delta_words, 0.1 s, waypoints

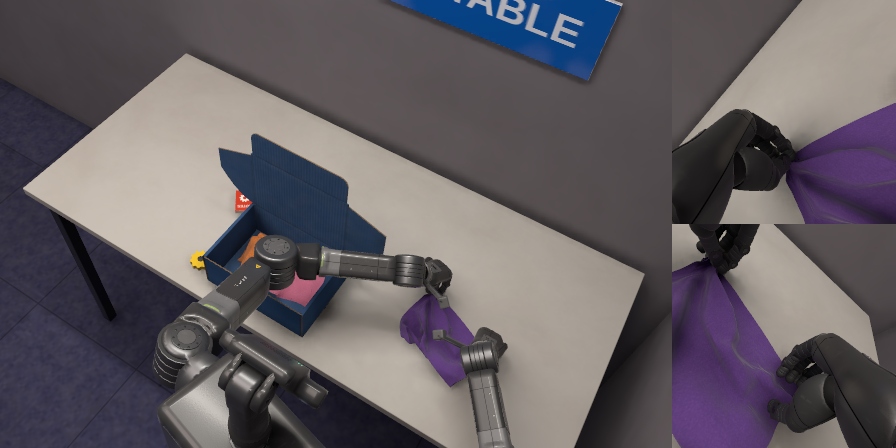R 403 1482 699, 1 100 2, 53 -2 85, 29, tips 15 26 124, 21 69 125, 4 70 125, -13 70 122, -28 72 110. L 311 1461 861, 2 100 1, -77 2 -64, 0, tips 16 -54 119, 23 -57 125, 3 -55 124, -13 -52 122, -27 -54 109. Base. Camera 2297, 3 81 59, 100 -4 0

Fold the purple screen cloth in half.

R down 2 near 1 tipaway 0 close 29t502525493i500487497m500492498r500494500l500494500 L right 1t503484491i497515494m501507497r500499500l499499500 B500500500
